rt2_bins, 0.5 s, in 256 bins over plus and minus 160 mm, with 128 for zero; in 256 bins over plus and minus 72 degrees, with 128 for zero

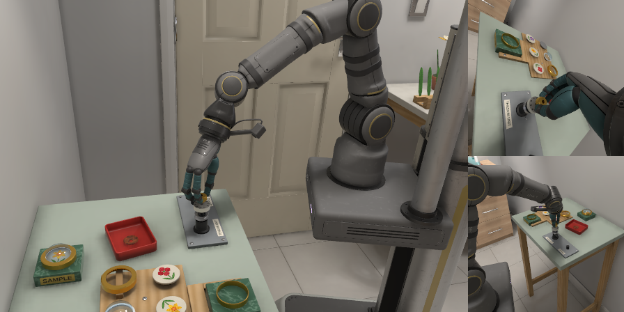R 420 280 912, 0 0 -100, 50 87 0, 15, tips 13 26 104, 18 53 105, 3 53 105. Base. Camera 314 1001 1368, 6 -89 -45, -100 -8 4

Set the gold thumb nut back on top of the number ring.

0 128 128 126 128 128 114 255 128 128 128 128 128 128 128 128 128 128 128 128
